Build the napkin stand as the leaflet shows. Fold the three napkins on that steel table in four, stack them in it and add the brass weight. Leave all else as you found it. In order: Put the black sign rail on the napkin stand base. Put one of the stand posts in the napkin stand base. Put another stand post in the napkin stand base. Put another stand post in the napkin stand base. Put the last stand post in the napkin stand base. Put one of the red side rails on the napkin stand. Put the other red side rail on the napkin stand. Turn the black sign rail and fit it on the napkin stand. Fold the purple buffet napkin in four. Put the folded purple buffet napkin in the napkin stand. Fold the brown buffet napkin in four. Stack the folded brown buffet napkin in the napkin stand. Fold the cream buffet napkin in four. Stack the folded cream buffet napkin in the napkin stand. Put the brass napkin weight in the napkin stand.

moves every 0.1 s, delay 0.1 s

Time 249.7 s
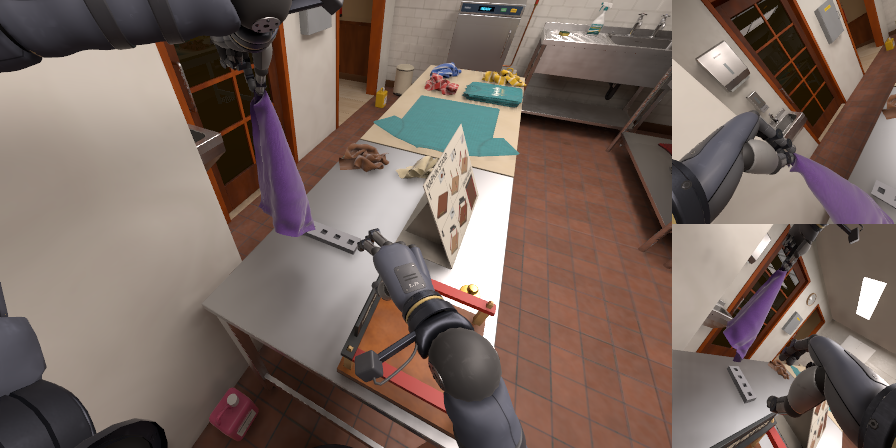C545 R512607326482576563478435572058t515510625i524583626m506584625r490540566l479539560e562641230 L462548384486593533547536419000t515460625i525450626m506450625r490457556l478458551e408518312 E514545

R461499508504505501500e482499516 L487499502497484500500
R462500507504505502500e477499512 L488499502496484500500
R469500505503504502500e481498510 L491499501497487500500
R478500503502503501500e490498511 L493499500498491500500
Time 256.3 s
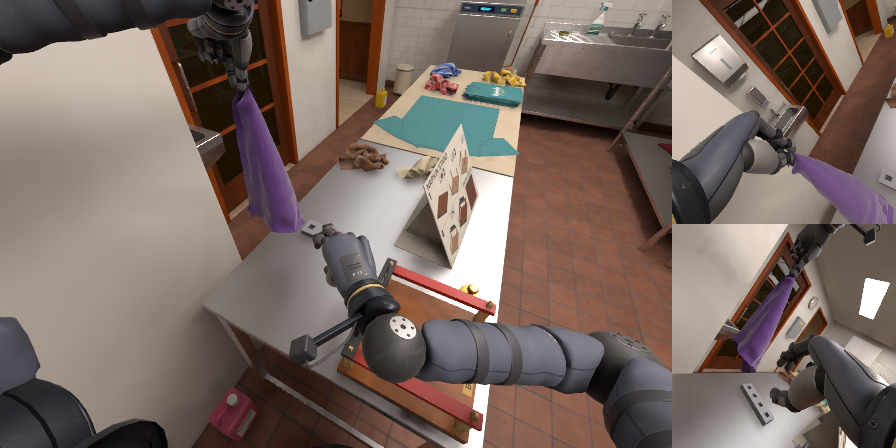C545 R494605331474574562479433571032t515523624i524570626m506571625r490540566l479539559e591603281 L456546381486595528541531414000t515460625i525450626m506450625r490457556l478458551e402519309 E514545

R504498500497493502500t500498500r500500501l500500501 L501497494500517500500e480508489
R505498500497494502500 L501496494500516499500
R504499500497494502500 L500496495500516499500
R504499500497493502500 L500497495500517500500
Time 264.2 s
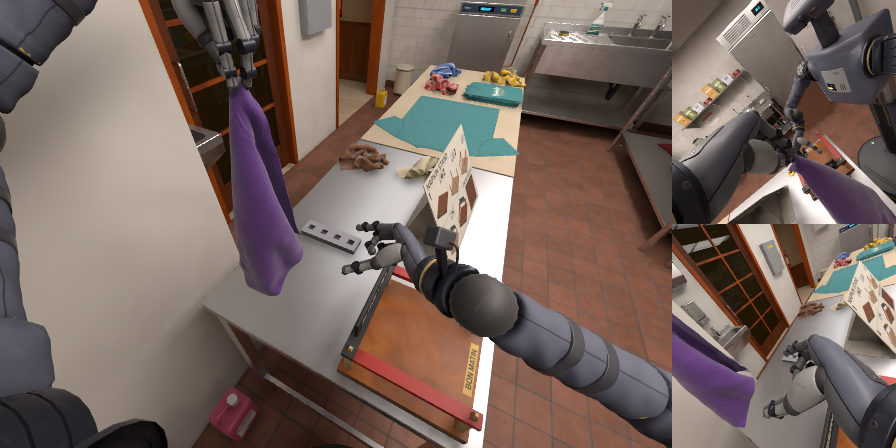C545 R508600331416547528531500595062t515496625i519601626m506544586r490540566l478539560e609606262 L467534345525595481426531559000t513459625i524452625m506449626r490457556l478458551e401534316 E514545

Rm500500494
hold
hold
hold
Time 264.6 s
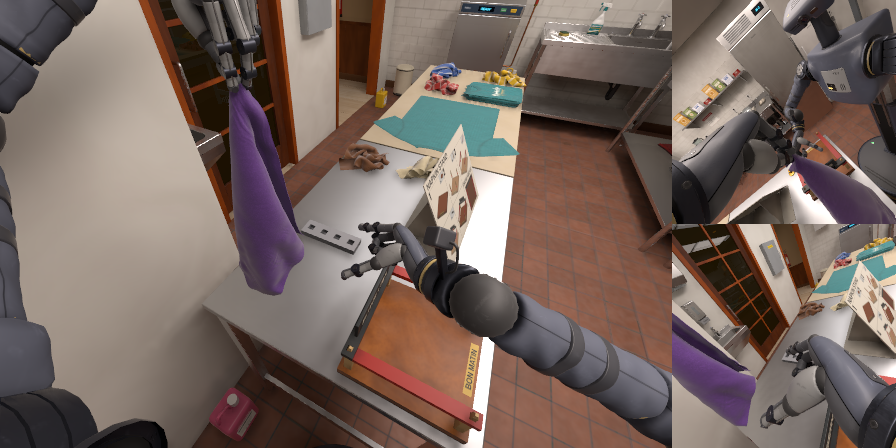C545 R508600331416547528531500595071t515488623i516604624m506544575r490540566l478539560e609606262 L467534345525595481426531559000t513459625i524452625m506449626r490457556l478458551e401534316 E514545

hold
hold
hold
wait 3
R498501501500500501500t500509502i499496501
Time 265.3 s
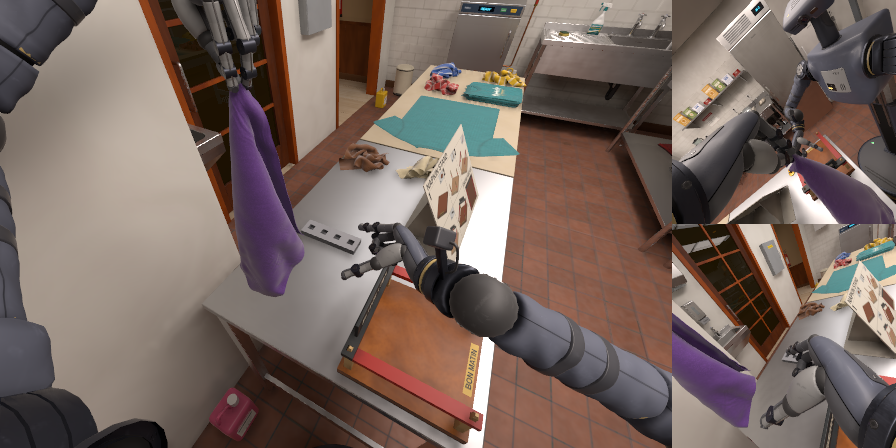C545 R508600331416547528531500595071t515488623i516603625m506544574r490540566l478539560e609606262 L467534345525595481426531559000t513459625i524452625m506449626r490457556l478458551e401534316 E514545

R496502504501500502500t500517502i499488501
R495503506501500503500i500488500
R494505508501500504500t500511499i500492499
R492506508501500505500t500508499i500491499
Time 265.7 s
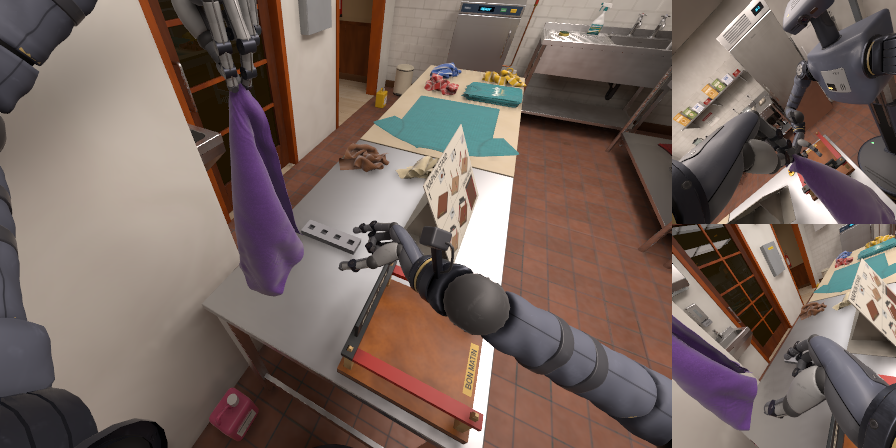C545 R506601333415544528531500595048t515504625i515590626m506544574r490540566l478539560e607608262 L467534345525595481426531559000t513459625i524452625m506449626r490457556l478458551e401534316 E514545

R492505508502500505500t500511500i500488500
R493505509502500504500t500513500i500487500
R493505509501501504500t500511500i500488500
R493505509501501505500t500509500i500488500
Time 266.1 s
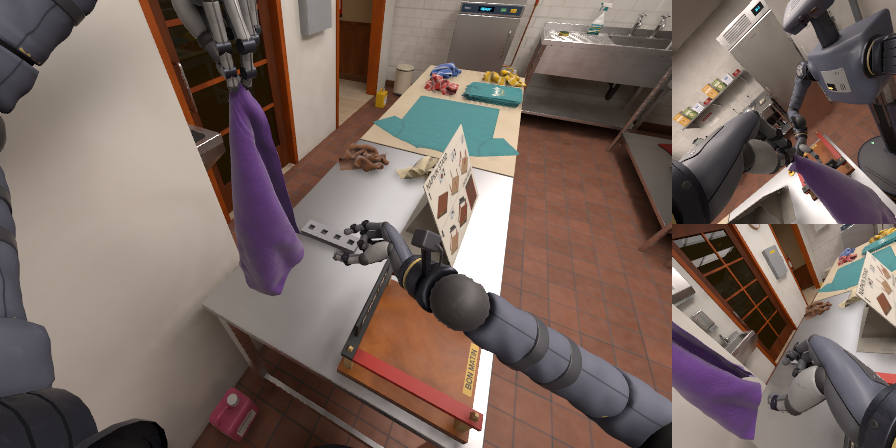C545 R503604337412537529531500595029t515517624i515577625m506544574r490540566l478539560e603612261 L467534345525595481426531559000t513459625i524452625m506449626r490457556l478458551e401534316 E514545

R493505509502500505500t500508500i500495500
R493505509502500504500t500503500i500495500
R492505508501500504500t500503500i500497500
R492505509501500504500t500502499i500496499
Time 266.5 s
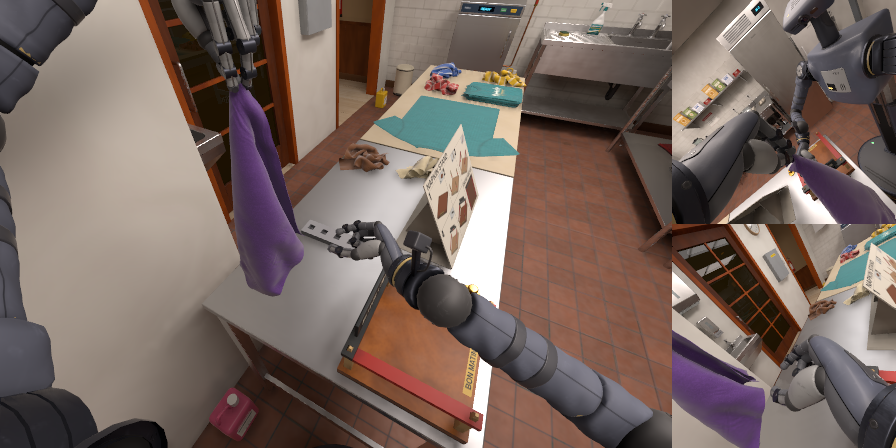C545 R500605341410531530532500595017t515524624i515570625m506544574r490540566l478539560e599616261 L467534345525595481426531559000t513459625i524452625m506449626r490457556l478458551e401534316 E514545

R493505509502500505500t501511497i501489497m500500498r500500498l501500498
R493505508502500505500t500502500i500497500m501500500r500500499l501500500e490507500
R493505508501501504500t501507499i501493499m500500499r500500498l500500499
R494504507501501503500t499496502i499505502m500500502r500500501l500500501
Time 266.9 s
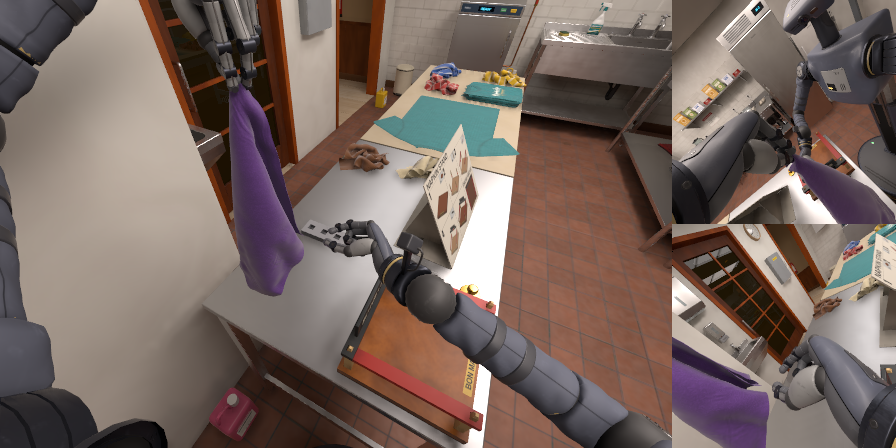C545 R496607345408524531531500595008t516530623i516563624m506543573r490540565l479539559e595619261 L467534345525595481426531559000t513459625i524452625m506449626r490457556l478458551e401534316 E514545

R496503505501500503500i499504501
R498501502
Rt500498500
hold
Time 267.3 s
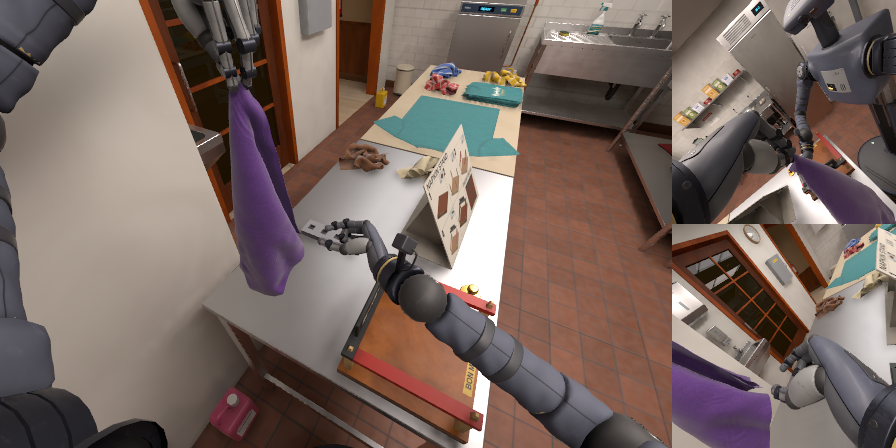C545 R495608347407520531532500595012t515527625i515566626m506544575r490540566l479539559e591622261 L467534345525595481426531559000t513459625i524452625m506449626r490457556l478458551e401534316 E514545

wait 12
R497501500500497500500t500503499i500497499
R494502500500494501500t501509498i501492498m500500498r500500499l500500499
R492503501500490501500t500503499i500497499m500500499r500501500l500499500
R490504501500487501500t501508498i501493498m500500498r500500498l500500499
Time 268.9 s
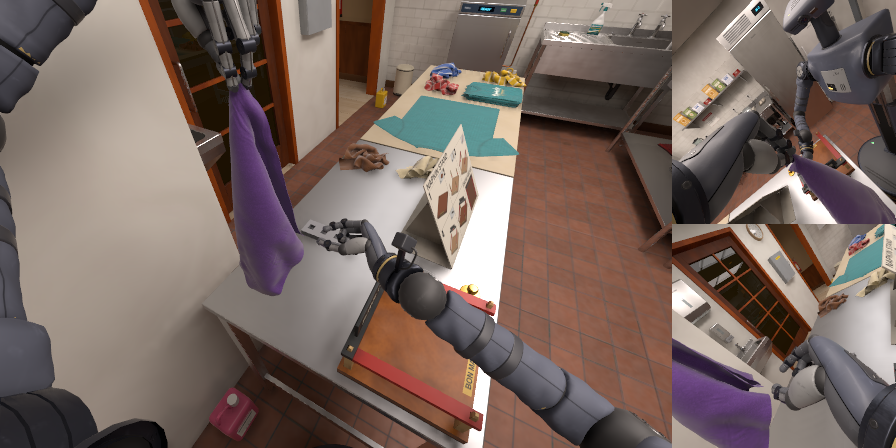C545 R493609347406520527528500596008t515530624i516563625m506543574r490540566l479539559e592620262 L467534345525595481426531559000t513459625i524452625m506449626r490457556l478458551e401534316 E514545

R489504502500486502500t501513496i502488496m500500497r500500497l501500497
R489503502500487502500t501514496i502487496r500500497
R491502502500492501500t499492503i499508503m500500502r500500502l500500502
R492501502t499489504i498511504m500500502r500500502l500500502 L500500499
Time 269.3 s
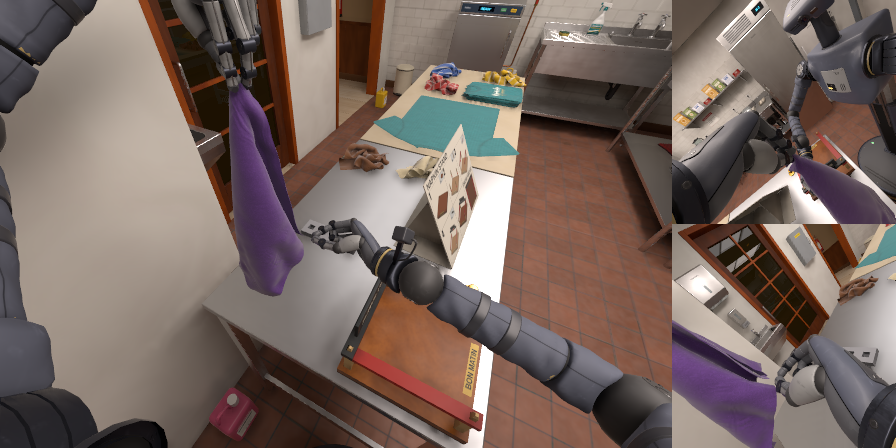C545 R488610347402517508508500600000t516541621i517552622m506544571r490540563l479539557e597610271 L467534345525595481426531559000t513459625i524452625m506449626r490457556l478458551e401534316 E514545

R492500501m500500502r500500502
R492500501m500500501r500500501l500500501
R492500502
R492500503m500500501
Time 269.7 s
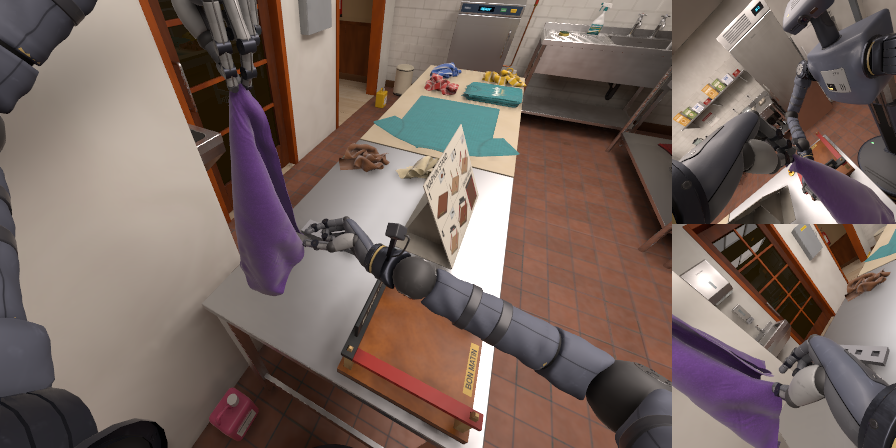C545 R485611348402517506506500600007t515531625i515563626m506544573r490540565l479539559e595609273 L467534344525595481426531559000t513459625i524452625m506449626r490457556l478458551e401534316 E514545

R492500503
R492501502
R492501502
R492500502
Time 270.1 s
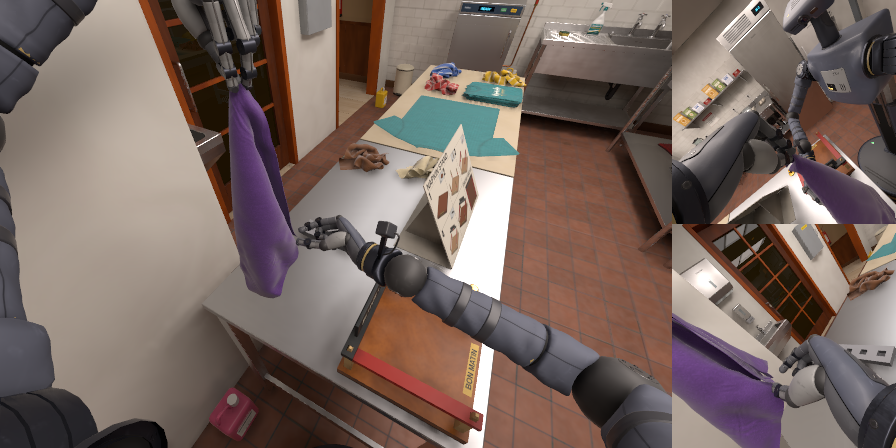C545 R482611349402517506506500600008t515530625i515563626m506544574r490540566l478539560e591610275 L467534344525595481426531559000t513459625i524452625m506449626r490457556l478458551e401534316 E514545

R494499502
R496500502
hold
hold
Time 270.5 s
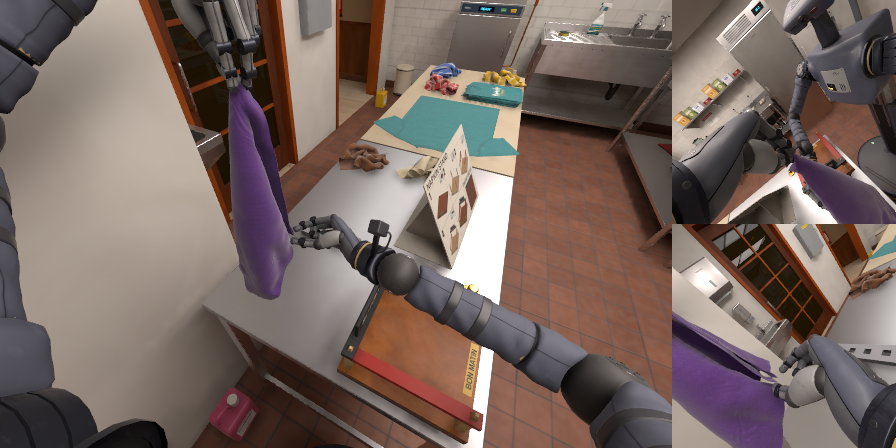C545 R479611350402517506506500600008t515530625i515563626m506544574r490540566l478539560e589611276 L467534344525595481426531559000t513459625i524452625m506449626r490457556l478458551e401534316 E514545

hold
hold
hold
hold
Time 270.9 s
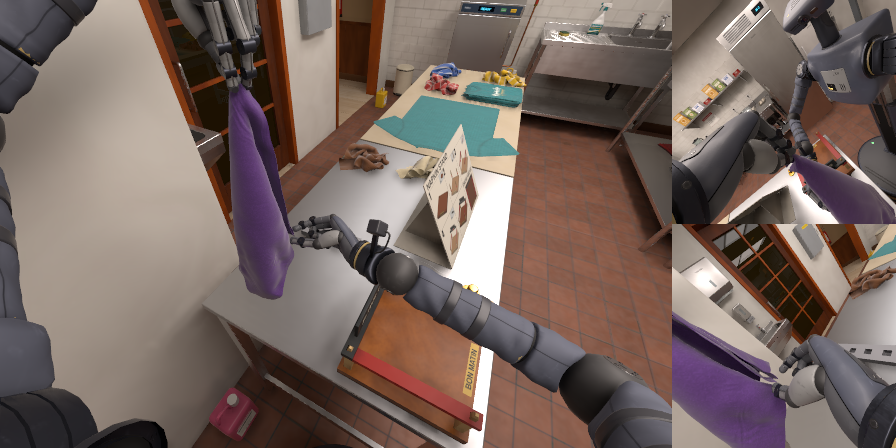C545 R478611350402517506506500600008t515530625i515563626m506544574r490540566l478539560e588611276 L467534344525595481426531559000t513459625i524452625m506449626r490457556l478458551e401534316 E514545

hold
hold
R498500500
R496501500
R494501500
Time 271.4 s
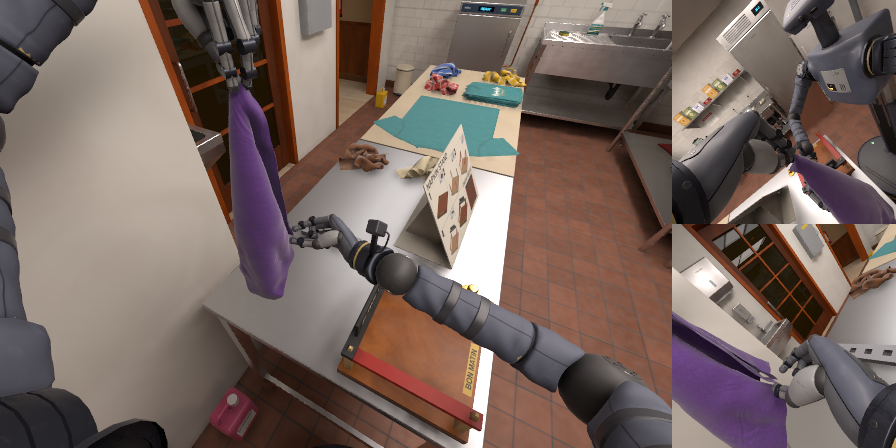C545 R478611350402517506506500600008t515530625i515563626m506544574r490540566l478539560e588611276 L467534344525595481426531559000t513459625i524452625m506449626r490457556l478458551e401534316 E514545

R493501500
R492501500
R492502501
R494502501
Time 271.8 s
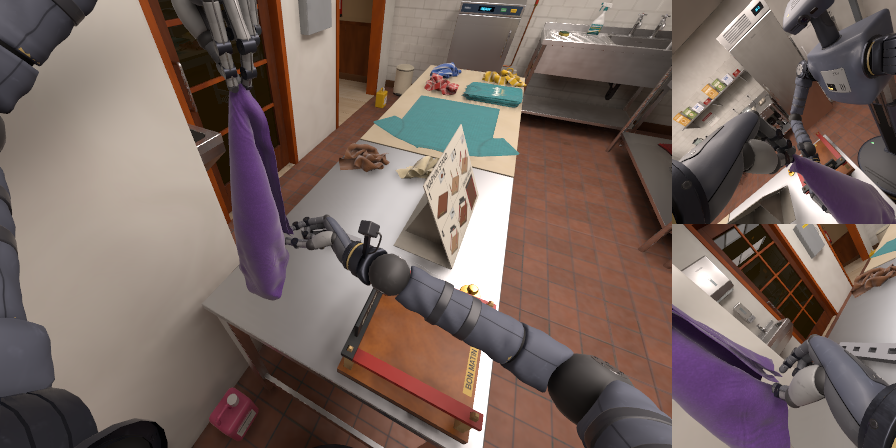C545 R475612350402517506506500600008t515530625i515563626m506544574r490540566l478539560e585613276 L467534344525595481426531559000t513459625i524452625m506449626r490457556l478458551e401534316 E514545

R496501500
hold
hold
hold
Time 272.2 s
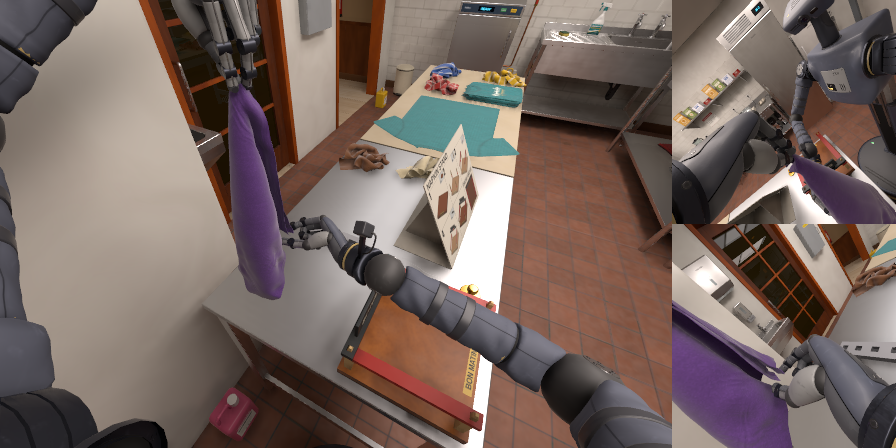C545 R473612351402517506506500600008t515530625i515563626m506544574r490540566l478539560e583613277 L467534344525595481426531559000t513459625i524452625m506449626r490457556l478458551e401534316 E514545

hold
hold
hold
hold
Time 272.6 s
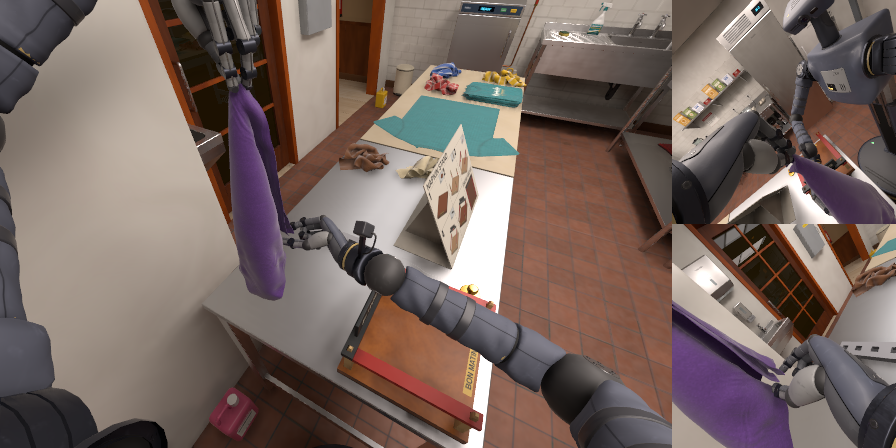C545 R473612351402517506506500600008t515530625i515563626m506544574r490540566l478539560e583613277 L467534344525595481426531559000t513459625i524452625m506449626r490457556l478458551e401534316 E514545

hold
R500502500
R499504499
R499505498
R499504496
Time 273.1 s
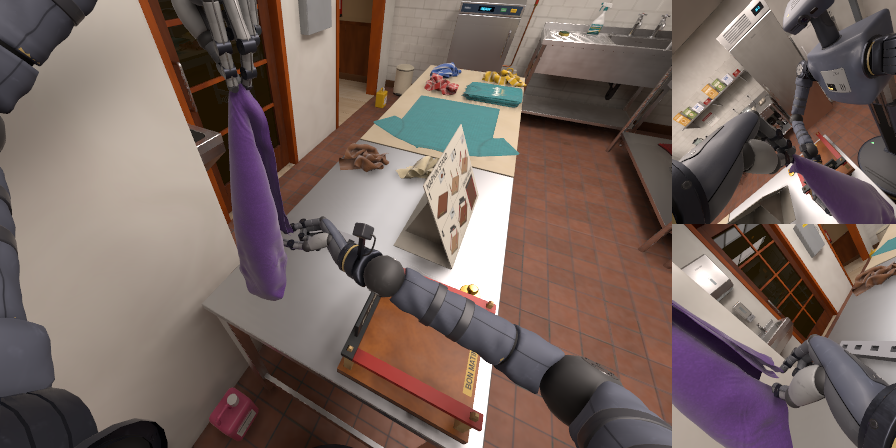C545 R473613350402517506506500600008t515530625i515563626m506544574r490540566l478539560e583614276 L467534344525595481426531559000t513459625i524452625m506449626r490457556l478458551e401534316 E514545

R499502494e501502498
R499501493
R499500494
R499500496
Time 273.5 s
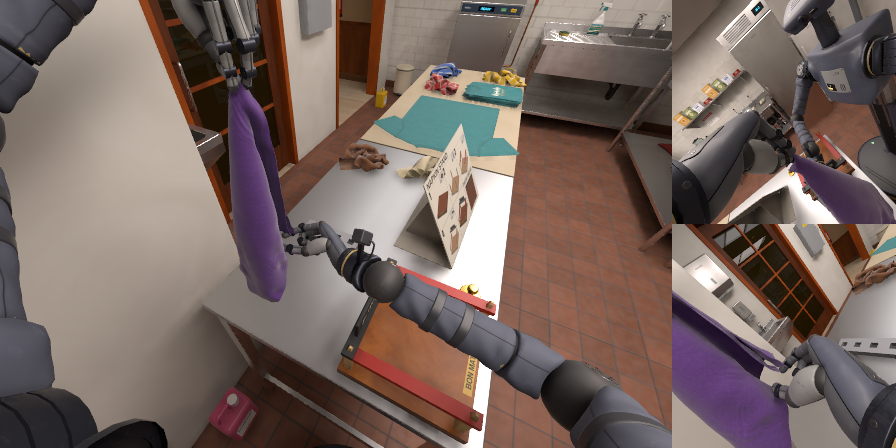C545 R472614348402517506506500600008t515530625i515563626m506544574r490540566l478539560e583615275 L467534344525595481426531559000t513459625i524452625m506449626r490457556l478458551e401534316 E514545

hold
R500500499
hold
hold
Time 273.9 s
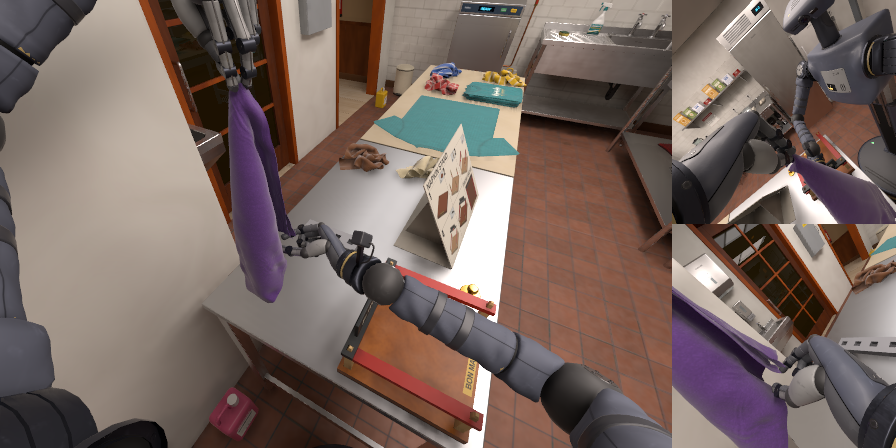C545 R472614347402517506506500600008t515530625i515563626m506544574r490540566l478539560e583616275 L467534344525595481426531559000t513459625i524452625m506449626r490457556l478458551e401534316 E514545

hold
hold
hold
hold
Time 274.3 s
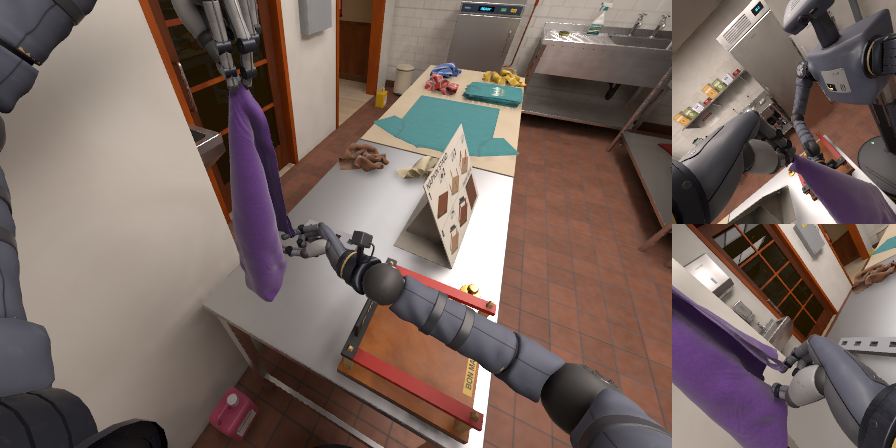C545 R472614347402517506506500600008t515530625i515563626m506544574r490540566l478539560e583616274 L467534344525595481426531559000t513459625i524452625m506449626r490457556l478458551e401534316 E514545

hold
hold
hold
hold
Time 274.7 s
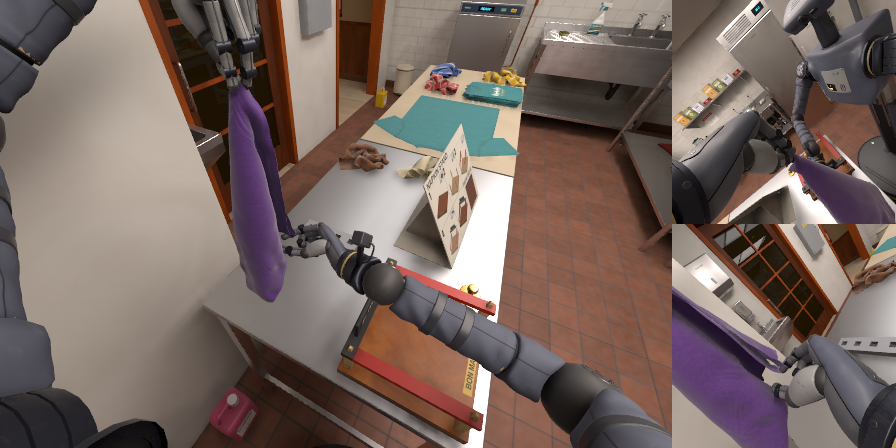C545 R472614347402517506506500600008t515530625i515563626m506544574r490540566l478539560e583616274 L467534344525595481426531559000t513459625i524452625m506449626r490457556l478458551e401534316 E514545

hold
hold
hold
hold
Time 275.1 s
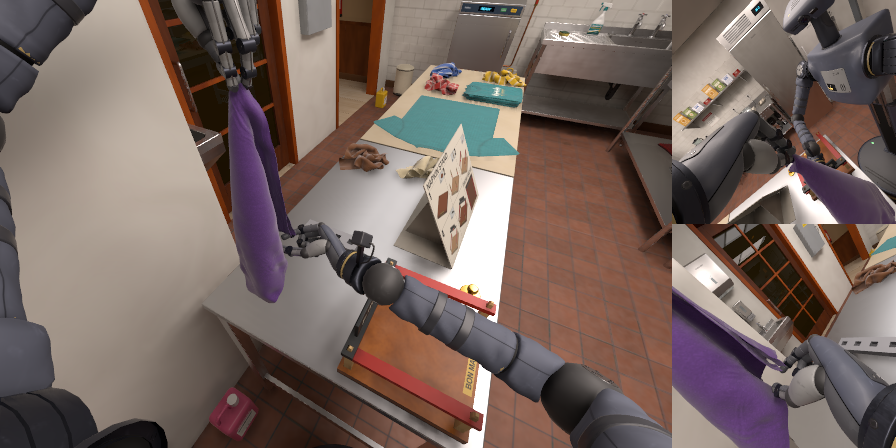C545 R472614347402517506506500600008t515530625i515563626m506544574r490540566l478539560e583616274 L467534344525595481426531559000t513459625i524452625m506449626r490457556l478458551e401534316 E514545

hold
R500500501
R500499502
R500499503
R500498504500500501500
R500497503500500503500
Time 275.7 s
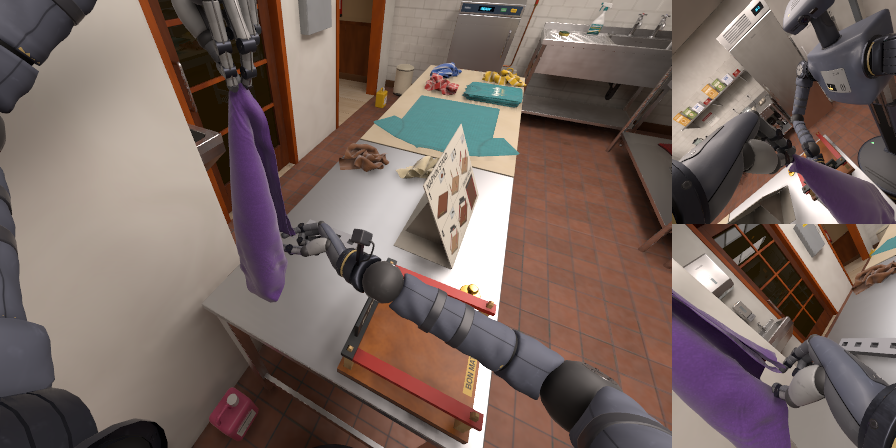C545 R472614348402517506506500600008t515530625i515563626m506544574r490540566l478539560e583615275 L467534344525595481426531559000t513459625i524452625m506449626r490457556l478458551e401534316 E514545

R499495502501500505500
R499494500501500505500
R499493500500500505500
R499493500500500505500
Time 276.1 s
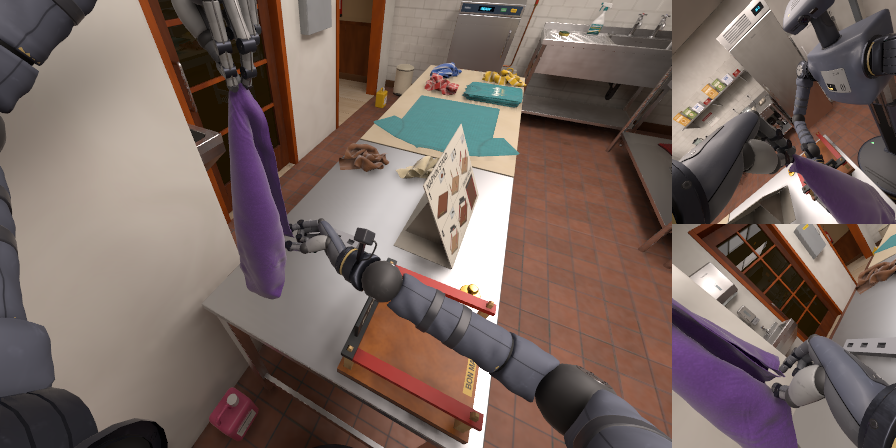C545 R472611349401511506506500600008t515530625i515563626m506544574r490540566l478539560e582617274 L467534344525595481426531559000t513459625i524452625m506449626r490457556l478458551e401534316 E514545

R499495500500500505500
R499496500500500504500
R500496500
R500497500500500501500
